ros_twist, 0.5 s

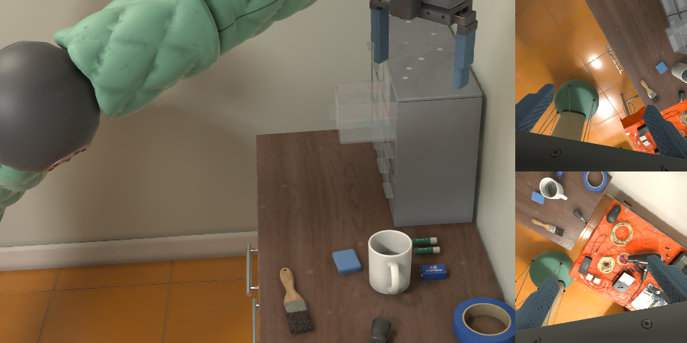R 534 -750 588, 0 0 -100, 0 -100 0, 110. L 731 -133 550, 0 0 -100, 0 -100 0, 110. Camera -275 -1305 1065, 57 62 -54, 70 -71 -7

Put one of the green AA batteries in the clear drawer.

right_twist: {linear: {x: 0.042, y: 0.029, z: -0.063}, angular: {x: 0.00, y: 0.00, z: -0.12}}
right_gripper: {position: 0.097}
left_twist: {linear: {x: -0.001, y: 0.000, z: -0.001}, angular: {x: 0.00, y: 0.00, z: 0.00}}
left_gripper: {position: 0.110}
